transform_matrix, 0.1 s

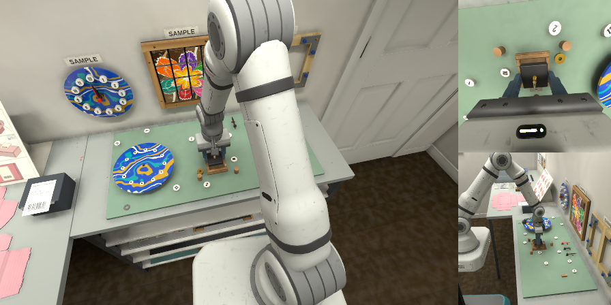R 490 138 66, 0 0 -100, -11 99 0, 55. Base. Head -7 53. Camera -3 141 748, 59 -7 -80, -12 -99 0
matrix: -0.994 -0.112 0.002 0.490 -0.112 0.994 -0.003 0.138 -0.002 -0.003 -1.000 0.066; gripper: 0.055
base: 0.000 0.000 0.000
head: -0.118 0.930

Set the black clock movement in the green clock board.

matrix: -0.994 -0.111 0.003 0.490 -0.111 0.994 -0.003 0.136 -0.002 -0.003 -1.000 0.062; gripper: 0.045
head: -0.117 0.929
